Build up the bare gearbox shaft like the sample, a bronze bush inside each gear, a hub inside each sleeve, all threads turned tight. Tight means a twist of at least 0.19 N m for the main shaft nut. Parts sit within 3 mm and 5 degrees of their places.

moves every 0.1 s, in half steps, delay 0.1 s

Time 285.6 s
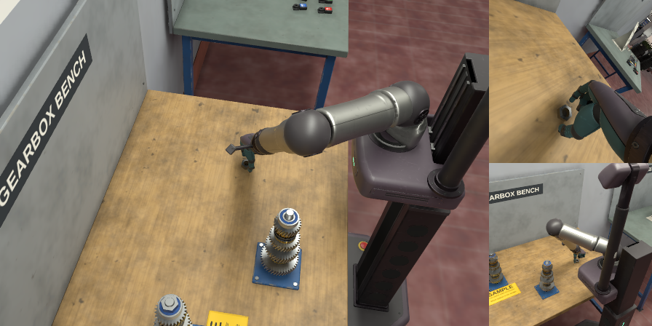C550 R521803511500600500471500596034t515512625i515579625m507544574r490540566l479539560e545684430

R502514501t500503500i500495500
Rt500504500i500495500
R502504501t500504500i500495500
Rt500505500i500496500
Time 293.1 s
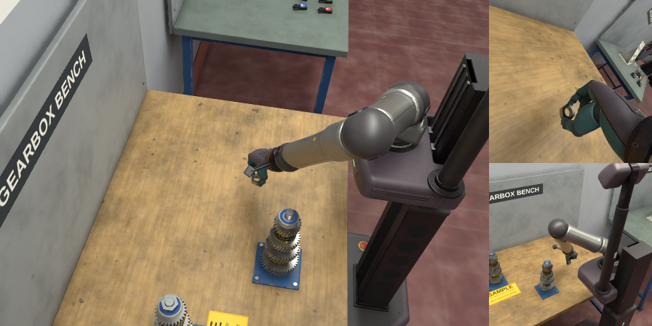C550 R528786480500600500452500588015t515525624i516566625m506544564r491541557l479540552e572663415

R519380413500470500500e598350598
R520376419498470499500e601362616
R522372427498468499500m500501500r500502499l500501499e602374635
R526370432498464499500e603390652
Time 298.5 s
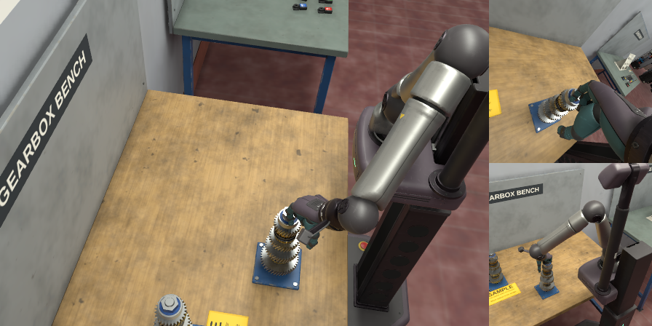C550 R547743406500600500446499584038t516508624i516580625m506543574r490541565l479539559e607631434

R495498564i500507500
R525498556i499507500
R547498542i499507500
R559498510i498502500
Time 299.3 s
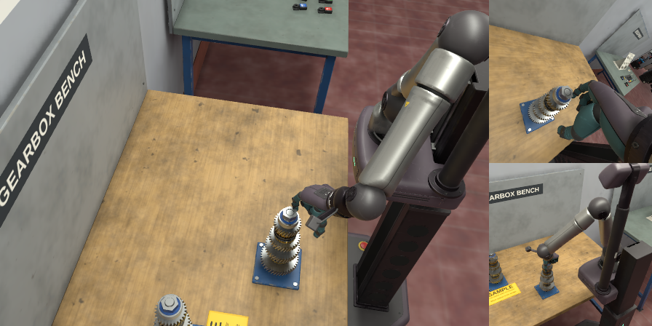C550 R553743413500600500446499584044t516508624i514592625m506543574r490540566l479539559e609627439

R457498458i501492501
R443500487i502496500
R440500518i502501500
R457500544i502504500
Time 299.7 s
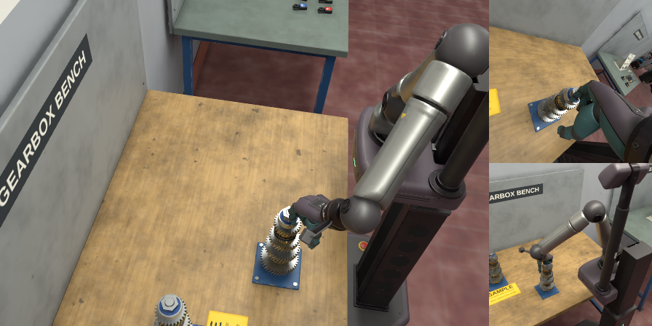C550 R548743406500600500446499584038t516508624i514579625m506543574r490540566l479539559e608630434

R480500560i501507501
R512500563i500510501
R538500553i498511500
R558500527i498507499
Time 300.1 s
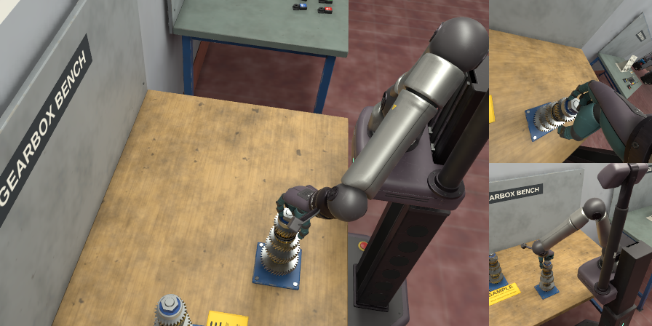C550 R544743414500600500445500583041t515508624i518586626m506543574r490540566l479539559e606629437

R560498496i498501499
R545498466i498497500
R524498452i498497500
R495500446i499494501
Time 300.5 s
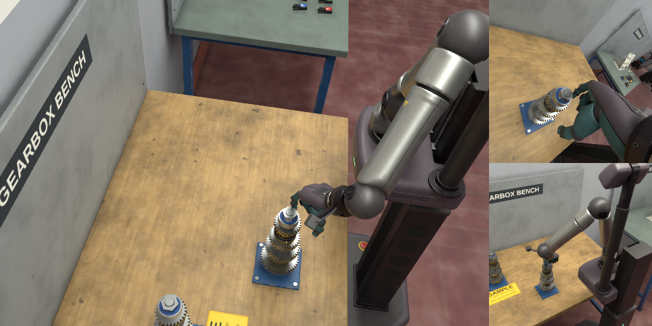C550 R553743414500600500445500584045t516508624i514593625m506543574r490540566l479539559e609627439

R469500454i501492501
R447500476i503493501
R437500504i503498500
R447500534i502502500
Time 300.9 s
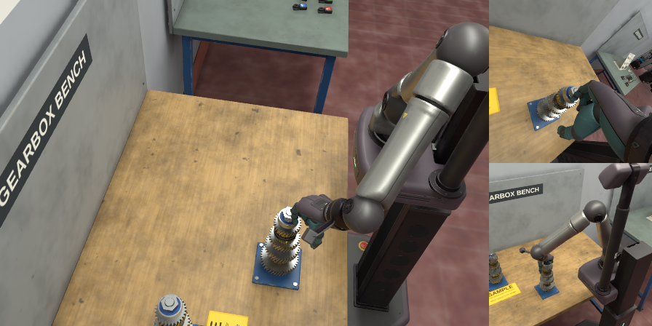C550 R549743406500600500446499584039t516508624i514580625m506543574r490540566l479539559e608630434

R467498555i501505500
R497498563i500508500
R527500560i499510500
R553500541i498510500
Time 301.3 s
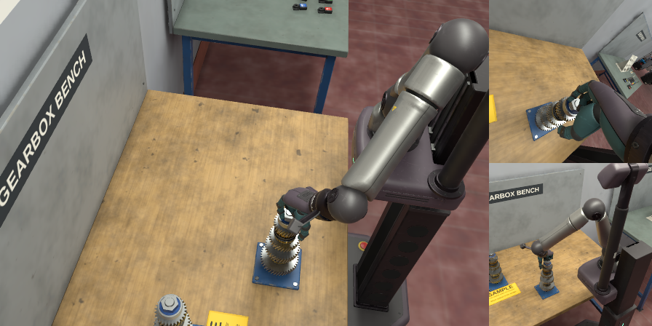C550 R544743413500600500445500583040t515508624i518583626m506543574r490540566l479539559e606629436

R563498512
R553498478i498498500
R535500456i498495500
R506500447i498496500
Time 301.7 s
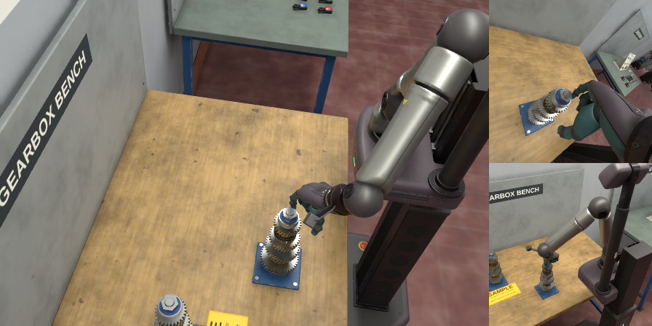C550 R553743414500600500445500584044t516508624i515591625m506543574r490540566l479539559e609627440

R479500448i500493500
R455498466i502493500
R439500489
R443500522
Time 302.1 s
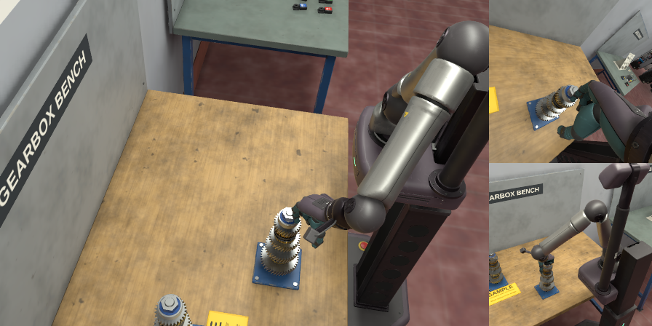C550 R550743406500600500446499584039t516508624i514581625m506543574r490540566l479539559e608630435

R455500548i502504501
R471500564i501506501
R484500570i500510501
R497500561i498509500
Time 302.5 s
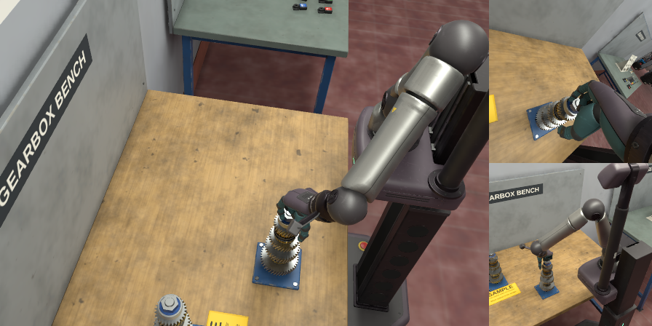C550 R543743412500600500445500583039t515508624i517581626m506543574r490540566l479539560e605630435

R505500547i498506499
R504502528i499500499
Ri500498500
hold
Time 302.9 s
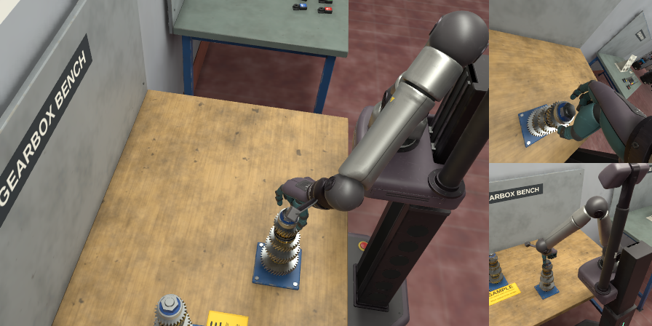C550 R543743419500600500445500584042t516508624i515587625m506543574r490540566l479539560e606628439

hold
Ri500499500
hold
R501498503500478500500
R501498503500440500500
R501498503500402500500
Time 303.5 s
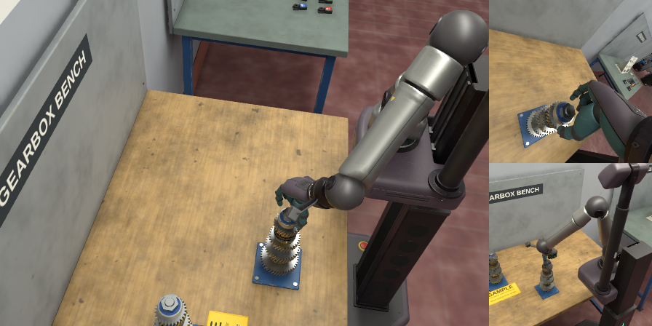C550 R543743419500600500441500581041t516508624i515585625m506543574r490540566l479539559e606627439

R502498504500380500500
R503498502500370500500
R503498499500368500500
R504500500500390500500
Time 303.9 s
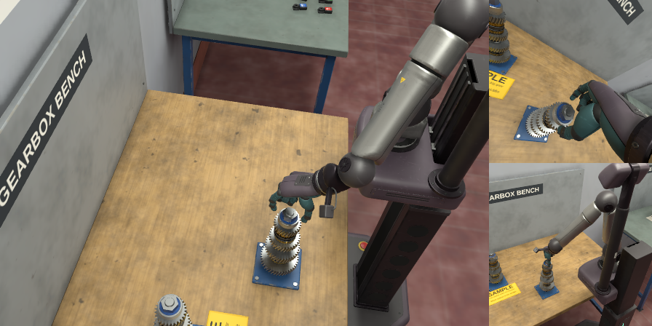C550 R543743420500600500404500529041t516508624i515585625m506543574r490540566l479539560e609622450

R506500501498428499500
hold
hold
R502498501499498502500
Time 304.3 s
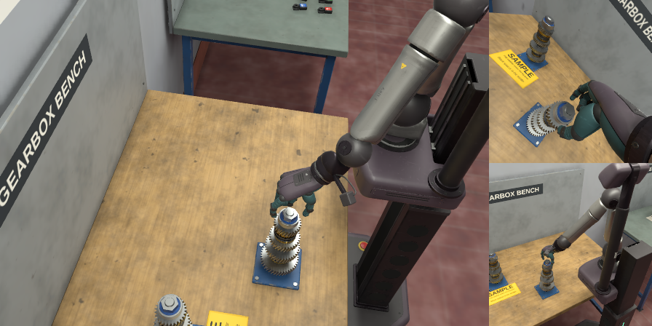C550 R543743419501600500401501489041t516508624i515585625m506543574r490540566l479539560e610620458

hold
hold
hold
R501500503500488500500t500505500i500495500
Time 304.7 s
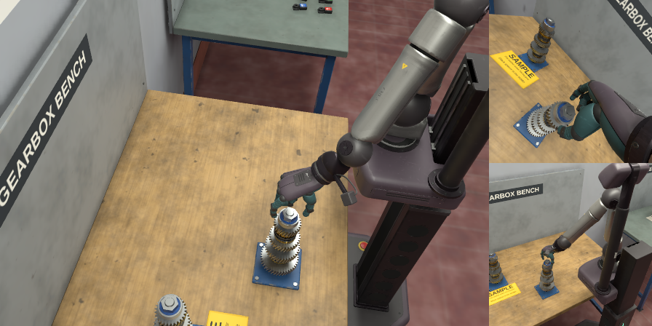C550 R543743419500600500401500489041t516508624i515585625m506543574r490540566l479539560e610620459

R501500503500476500500
R501498503500466500500i500495500
R501498503500462500500t500504500i500495500e507500504
R501498503500460500500i500495500
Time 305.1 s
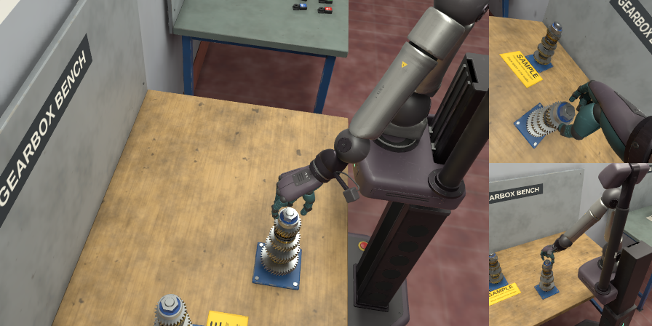C550 R543743419500600500403500477034t516513624i515580625m506543574r490540566l479539560e610620459

R502500501500460500500t500503500i500495500e489498514
R503500502500462500500t500504500i500495500
R502500504498466499500i500495500
R502498504498470499500t500504500i500495500
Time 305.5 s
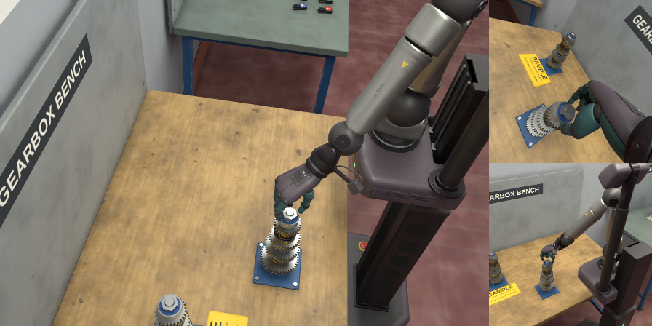C550 R543744419500600500410500456026t516517624i515574625m506543574r490540566l479539560e609619462

R501498503500472500500t500504500i500495500
R501498503500474500500i499500500
R502498501500474500500t500504500
R502498501500474500500t499504500
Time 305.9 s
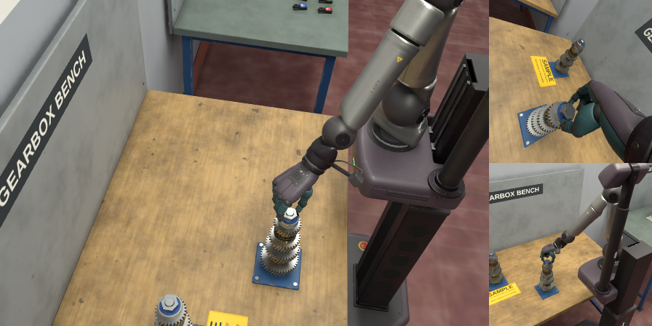C550 R543744420500600500418500443022t516521624i515572626m506543574r490540566l479539559e603619469

R502498501500474500500t499504500i500499500
R502498501499474502500t499500500i501497500
R501498503499474502500t500510498i502486497m500500499r500500499l500500499
R501498503498470499500t502522494i504475493m500500497r500500497l501500497
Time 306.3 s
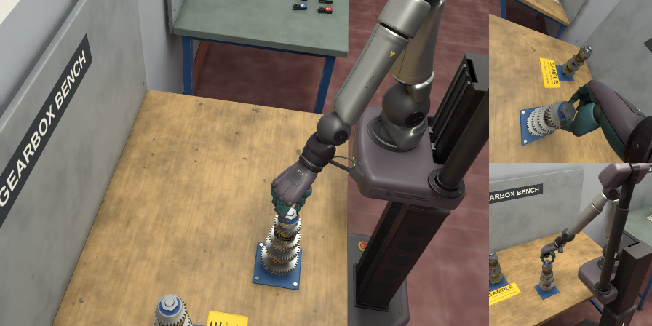C550 R543744420500600501427500432020t515523624i515572626m506543574r490540566l479539559e597619476

R501498503498462499500t503532489i505468488
R502498501498454499500m500500497r500500497l501501497
R502498501498450499500t503531489i501470488m500500497r500500497l501500497
R500496500500446500500t506525491i493477491m500500497l500500498
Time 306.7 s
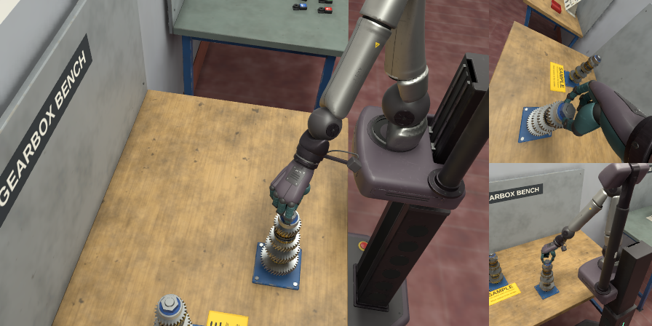C550 R543744420500600500443501418013t512527624i526566625m506543570r490540562l479540556e589622487

R500496500499456502500t509519495i493483495m500500497r500500497l500500498
R495496504499472502500t507522493i501480493m500500497l500500498
R498496503t502525491i504477492m500500497r500501497l500501498
Rt500528490i505474490m500500497l500501498
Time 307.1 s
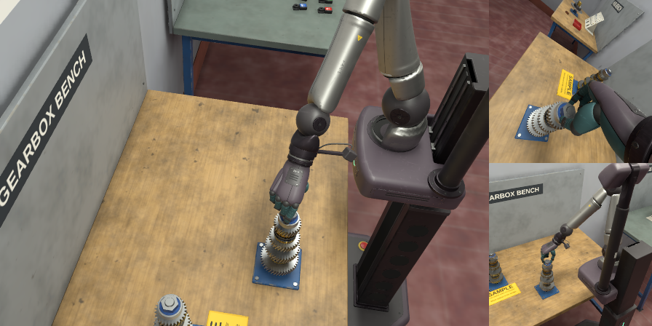C550 R543744419500600500464500407014t520526624i515568625m507543566r491540559l479539553e581626497

Rt499530488i505471488
Rt499527490i504474490m500501498r499501499l500501499
Rt497519494i501482494r499501499l500501499
Rt496512497i500487497m500501498
Rt497516495i502484495m500501499r500501499l500501499
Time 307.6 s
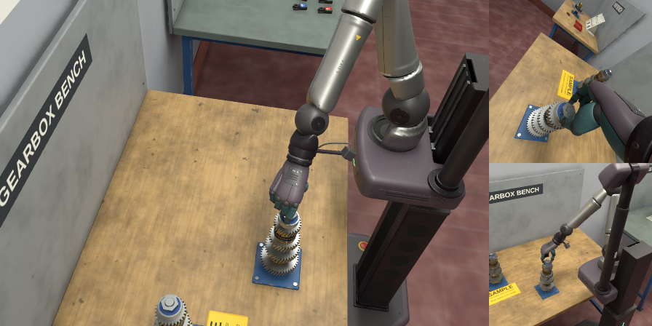C550 R543744419500600500464500407014t520527624i515568625m507544563r490542557l478541551e580626497

Rt498520494i503481494r500502499
Rt499523492i504478492
Rt499526491i504475491
R499496502500504500500t500530488i505471488
R501498503500526500500t499530488
R499498502500552500500
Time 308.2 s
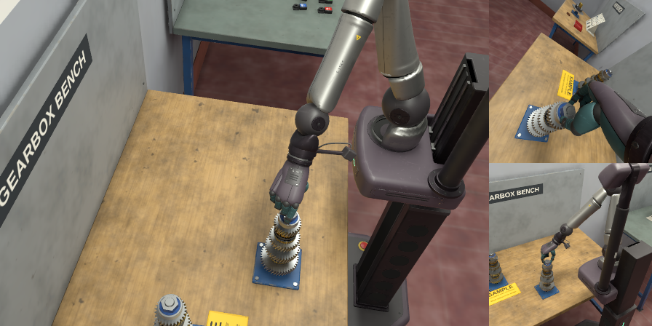C550 R543744419500600500464500407015t519526624i515567625m506545562r490543556l478542550e580626497

R501498503500570500500t499530489
R499498502499572502500e578466404
R500496504499564502500t498526491i504475491
R498496503499556502500t498518495i503483495e561484429
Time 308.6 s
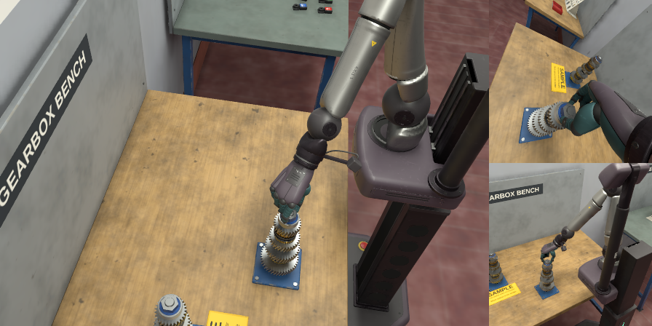C550 R543744419501600500437500422015t518526624i515567625m506545562r490543556l478542550e589621485

R498496503501552503500t498519494i503481494
R498496503501554503500t498517495i502484495
R498496503502568501500t499521493i502482494
R497498505500584500500t501525492i503478493
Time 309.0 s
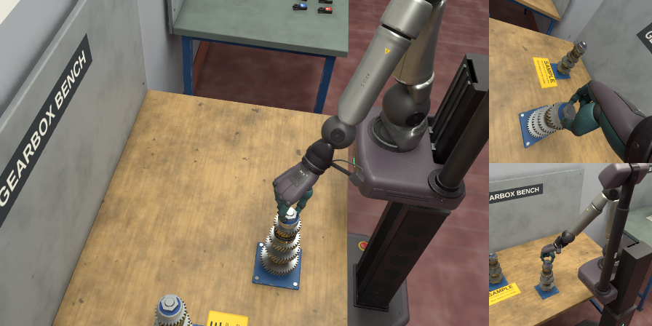C550 R543744419500600499417500445016t516525624i516567625m506545562r490543556l478542550e598619475

R499498506500600500500t501528490i504475491
R499498506500612500500t502532488i505473489
R501498505501620498500i504472489
R502498504501624498500i500473489
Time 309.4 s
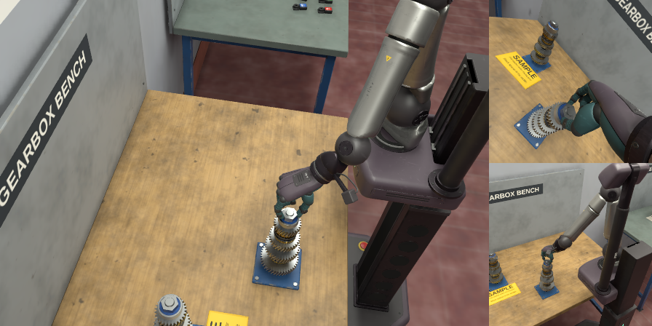C550 R543744419500600499400500493015t516525624i520566625m506545562r490543556l478542550e596620469

R501498498501624498500t507533487
R501498503503626499500t512532488e436536436
R503498506503626499500
R504498505501624498500t508532488i502474489
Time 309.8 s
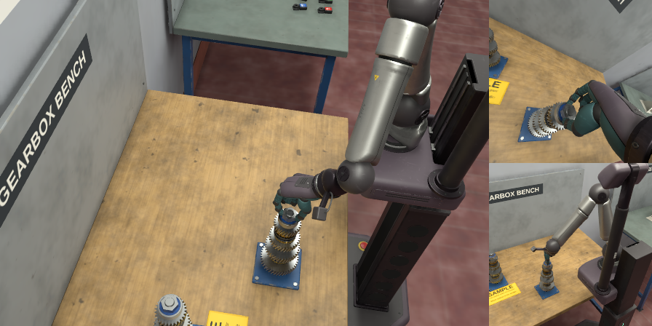C550 R543744419500600499418500558015t514525624i518566625m506545562r490543556l478542550e588624459

R503498502501624498500t503524493i501482494
R503498502501622498500t500515496i500490497
R503498502501606498500i501489497
R503498502500584500500t498514496
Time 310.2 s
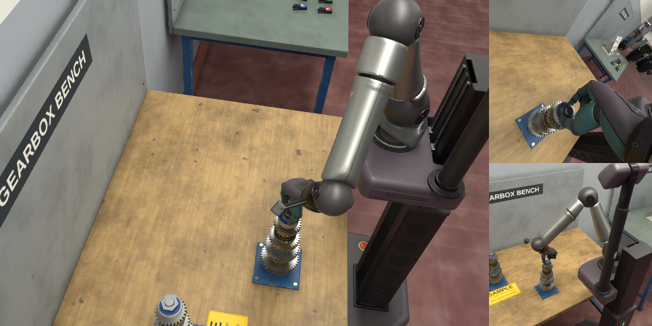C550 R543744419500600500475500597015t520526624i515567625m506545562r490543556l478542550e579630451

R503496502500564500500e470518492
R503496502500554500500
R503498502500552500500t498516496i502486496e492510486
R503498502498550499500t498520494i503483495e511506474
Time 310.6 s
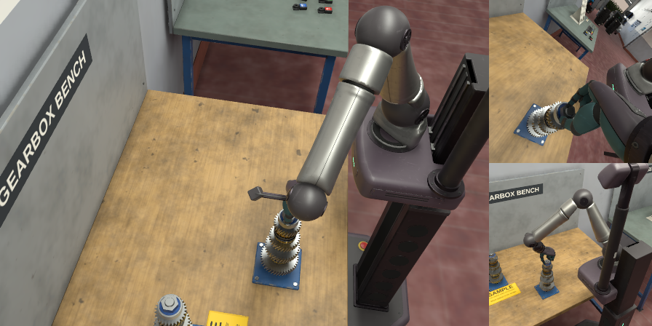C550 R543744420500600500518500598016t519526624i515568625m506545562r490543556l478542550e574634449

R504496500498550499500t499523492i503479493e522504467
R504496500498550499500t500526491i504477492e522506467
R504496500500550500500t500529489i505473490e519506467
R504496500500550500500t500531488i505472489e525508461
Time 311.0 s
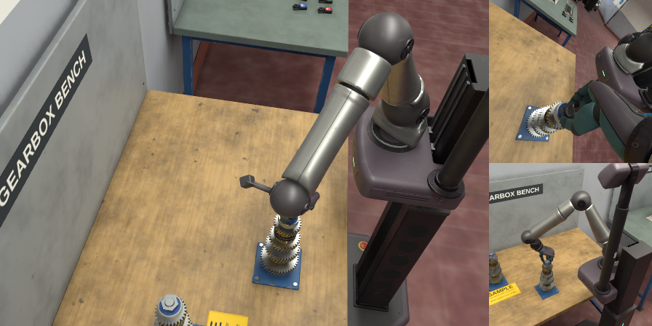C550 R543744420500600500545500589015t519526624i515567625m506545562r490543556l478542550e576635444

R503496502500550500500i503471488e532508454
R503498502500550500500t502531488e538512448
R503496502499550502500e540516445
R501498505499550502500t509531488i490474488e539520442
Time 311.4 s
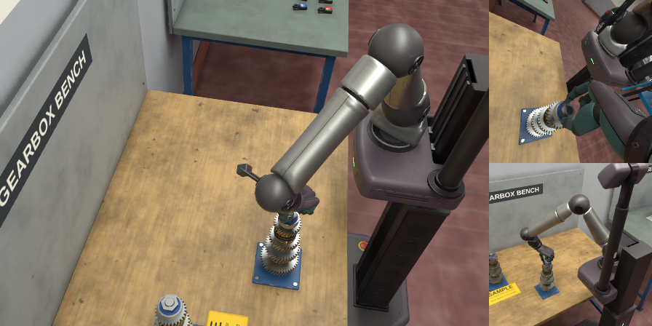C550 R543744419500600500568499573013t512527624i530564625m506545562r490543556l478542550e580636437

R502496508500550500500t514531488i488475488e537526441
R504496505500550500500t517531487i490473487e537532438
R506498501500550500500t516531487i498473488e539538435
R506498497499550502500i502474490e538546432
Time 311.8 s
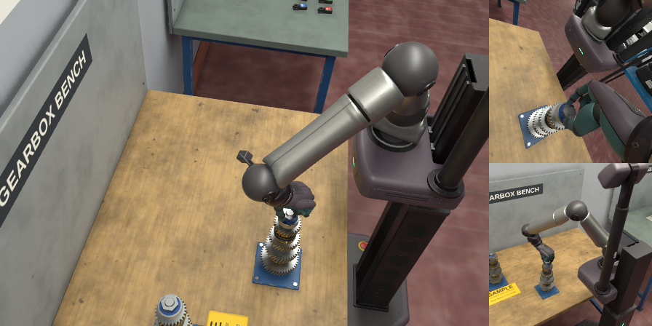C550 R543744420500600501586499551015t511525624i517566625m506545562r490543556l478542550e586640428

R504498498497542501500i504475490e531544439
R502498501500500500500e498502499
hold
hold
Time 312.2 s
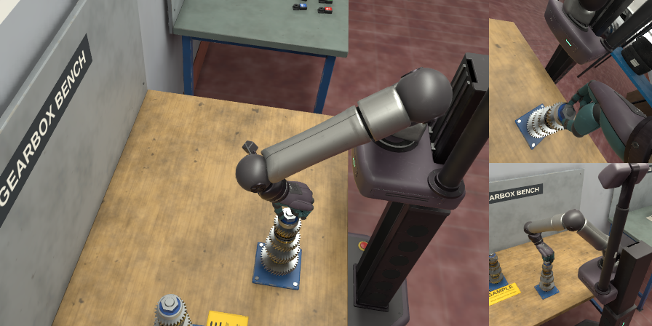C550 R543744420500600501594499533016t512524624i515566625m507545562r490543556l478542550e591645420

hold
hold
Rt513532488i504476491
R503500502t506516496i501488497
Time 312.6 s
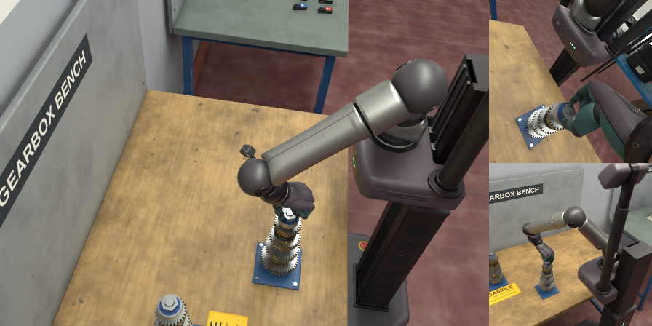C550 R543744420500600501591499541017t514524624i515567625m507545562r490543556l478542550e589643423

R503498502t500499500i500501500
R503480502t500498500i500502500
R502458504t500496500i500504500e517488507
R499426509t501489500i500511500m500499503r500498502l500499502e526476515
R497404517t501478500i500524500m500498507r500499504l500499503e530468525
R493388531t501471500i500528500m500499508r500498507l501498506e526460539
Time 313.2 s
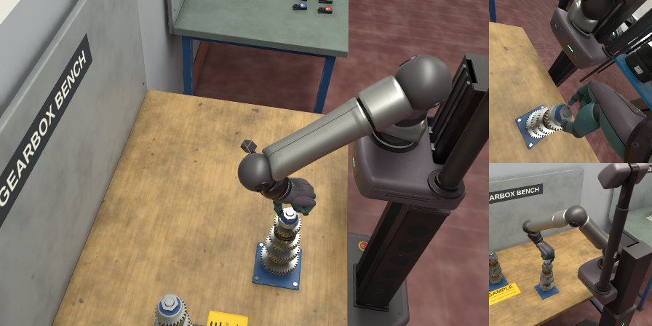C550 R543738420500600501592499540025t514519624i515572625m507545563r490543556l478542551e591641424

R491386546t501477499i501522499m500499507l501499503
R489394554t501486498i501513498m500500505r500500504l501498503
R489410554t500495499i500506499r500500502l501499503
R491432543m500501502r500500502
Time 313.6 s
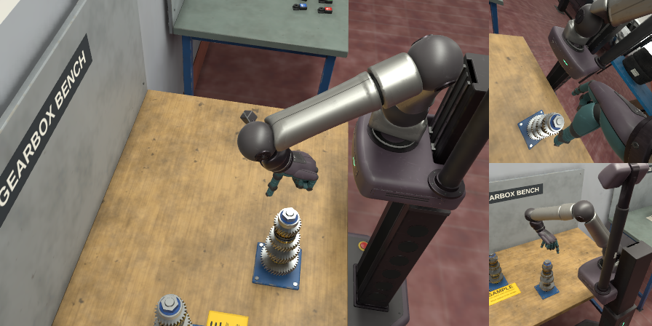C550 R542721426500600501592500540068t515490624i515602625m507543572r490541563l479540556e595634431

R495452532i500501500l500500502
R499472518r500500502l500500502
Rr500499501l500500501
Rr500499501
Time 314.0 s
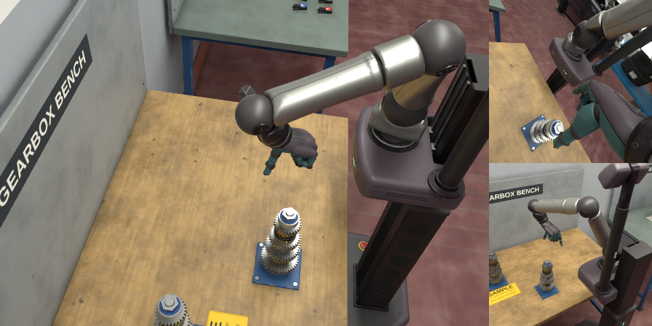C550 R540711432500600501592500540072t515488623i515605624m506544574r490541565l479539559e596631436

R502498504
hold
hold
hold
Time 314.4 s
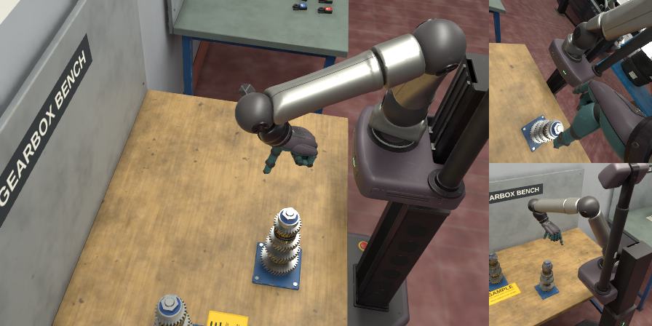C550 R540711432500600501592499540072t515488623i515605624m506544574r490540566l479539559e596631436

hold
hold
hold
hold
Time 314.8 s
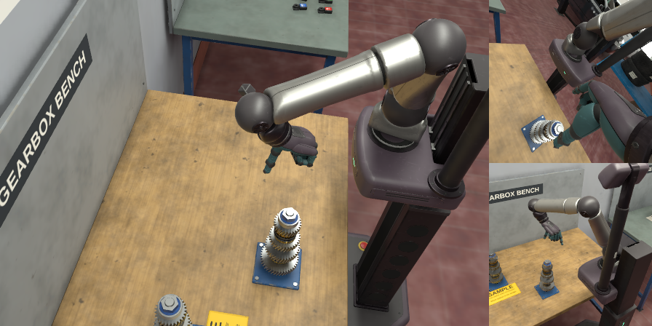C550 R540711432500600501592499540072t515488623i515605624m506544574r490540566l479539559e596631436

done
